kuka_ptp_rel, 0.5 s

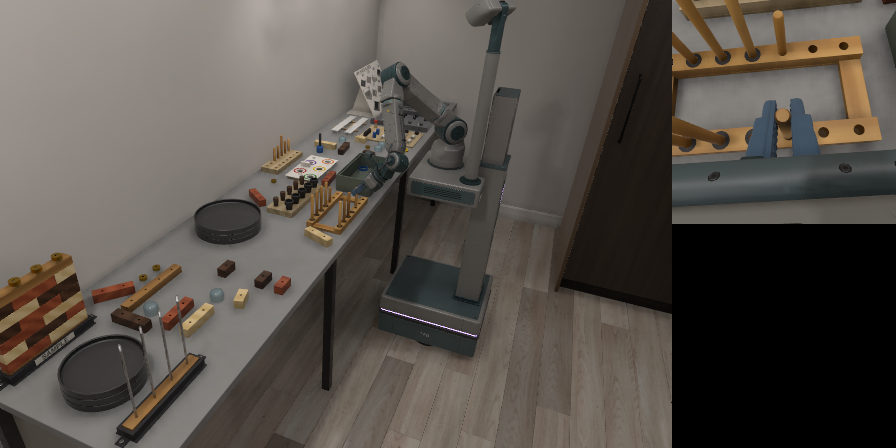R joints -41 47 44 117 -93 72 -35, 327 434 96, 71 0 -71, -1 -100 0, 11. Torso joints 520. Base. Camera -290 2146 980, 33 -80 -50, -92 -39 3

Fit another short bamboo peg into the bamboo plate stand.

PTP_REL {A1 -0.65, A2 1.40, A3 -0.97, A4 0.05, A5 -1.26, A6 -0.10, A7 1.49}
GRIP(0.0)
